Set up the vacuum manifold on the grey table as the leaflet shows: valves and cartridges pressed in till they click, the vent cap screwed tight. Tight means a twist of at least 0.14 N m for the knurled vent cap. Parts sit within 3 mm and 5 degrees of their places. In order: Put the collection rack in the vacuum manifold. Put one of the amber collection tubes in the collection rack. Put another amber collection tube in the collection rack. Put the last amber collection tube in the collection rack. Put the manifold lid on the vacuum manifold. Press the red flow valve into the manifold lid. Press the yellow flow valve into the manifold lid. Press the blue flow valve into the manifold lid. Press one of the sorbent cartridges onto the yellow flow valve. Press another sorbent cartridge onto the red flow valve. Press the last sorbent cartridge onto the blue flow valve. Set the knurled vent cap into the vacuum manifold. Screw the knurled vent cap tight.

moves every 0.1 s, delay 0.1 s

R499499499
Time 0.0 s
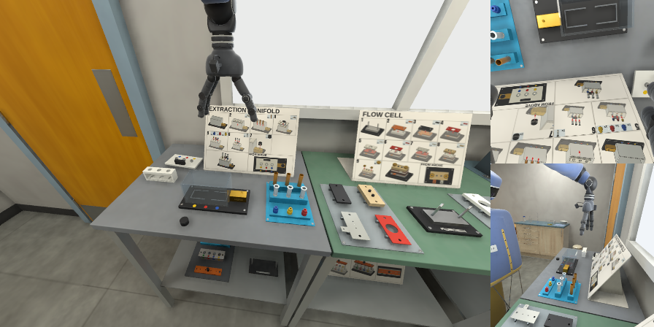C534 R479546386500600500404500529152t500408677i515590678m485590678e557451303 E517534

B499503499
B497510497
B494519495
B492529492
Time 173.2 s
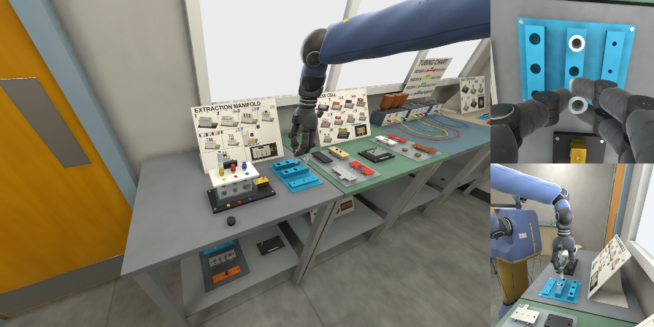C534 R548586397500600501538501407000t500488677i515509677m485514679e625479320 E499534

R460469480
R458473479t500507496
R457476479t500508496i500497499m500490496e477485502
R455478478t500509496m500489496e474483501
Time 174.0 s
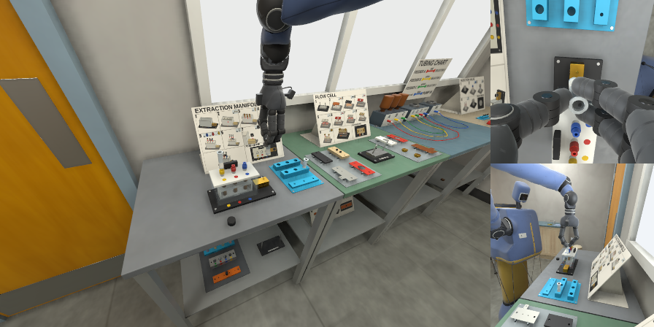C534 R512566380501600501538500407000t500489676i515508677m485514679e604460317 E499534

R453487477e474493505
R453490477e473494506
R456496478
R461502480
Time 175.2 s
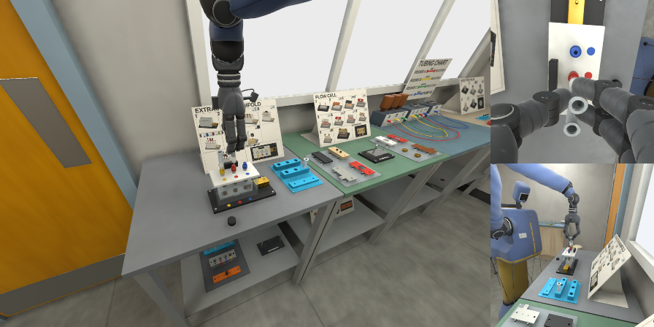C534 R484566366500600500538500407000t500489677i515509677m485514679e585457322 E499534

R498503502495500500500
R498504502496500500500
R499504500
R499504498
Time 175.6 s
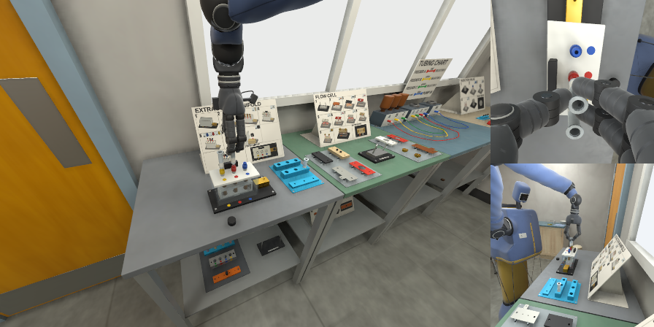C534 R484567367500600495538495408000t500489677i515509677m485514679e584459324 E499534

R499505498
R499506499500500499500t500507497i500498499m500489496
R499498499500500500500t500508496i500497498m500488495
R499497499500500500500t500508497
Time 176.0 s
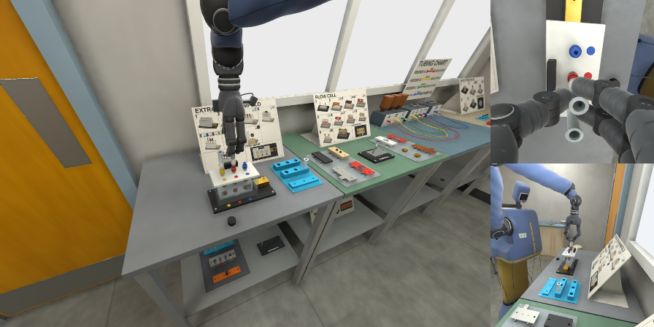C534 R484569367500600495538495408000t500489676i515508677m485514679e584460326 E499534

Ri500497499
Rm500489496
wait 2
Rt500512495i500495498m500486494
R500499500t500514493i500493496m500484493
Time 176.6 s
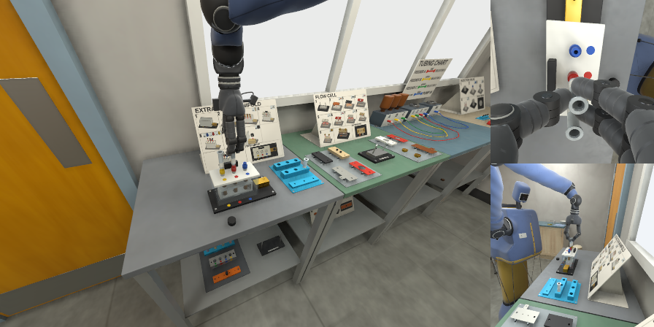C534 R484568367500600495538495408000t500489676i515508677m485514679e584460325 E499534

R500500500m500483493
R500501500t500510496i500497499m500486495
R499502499t500510496i500497499m500489496
R499503499t500511495i500496498m500487495
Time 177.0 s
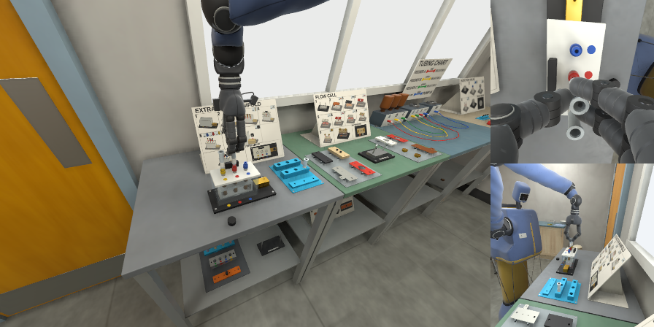C534 R484568367500600495538495408000t500490676i515506676m485514679e584460325 E499534

R499505499t500513494i500494498m500486495
R499506499t500514493i500494497m500485494
R500507499
R500507499
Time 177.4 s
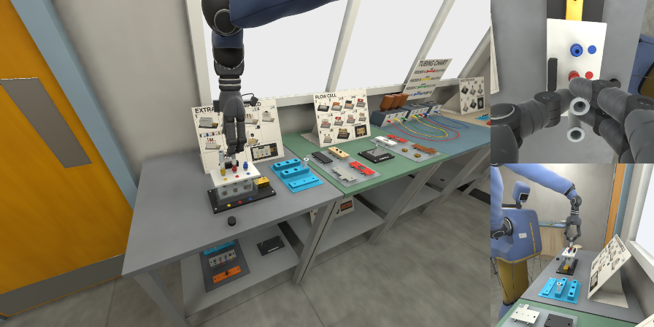C534 R484569368500600495538495408000t500491676i515506676m485514679e584460326 E499534

R500507499
R499507498
hold
R500504498
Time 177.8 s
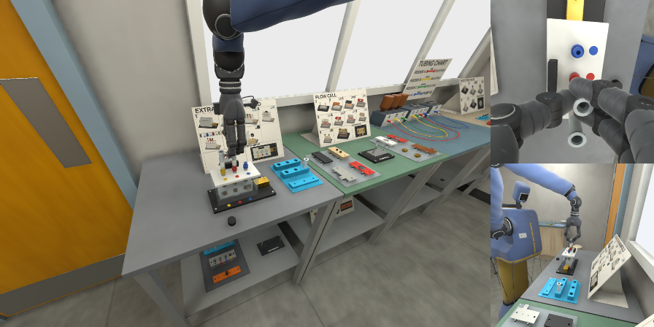C534 R484571368500600495538495408000t500494674i515506675m485513678e585461327 E499534

hold
R500504498500500499500
hold
R500503499t500506498i500497499m500492497
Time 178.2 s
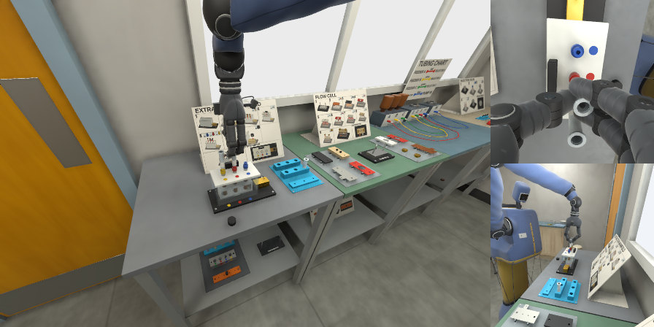C534 R484571368500600495538495408000t500494674i515506675m485513678e584461327 E499534

R500502499t500501500i500499500m500499500
R500503498t500499500i500501500m500501500
R499508498t500497500i500503500m500502500
R499511498t500496500i500504500m500503500
